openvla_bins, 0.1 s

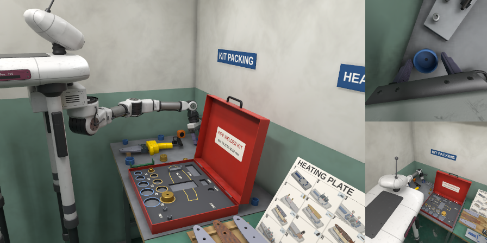R 100 118 1769, 22 96 18, -53 27 -81, 73. Base. Camera 676, 1 -95 -30

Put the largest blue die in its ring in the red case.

128 128 128 128 128 128 76 128 128 128
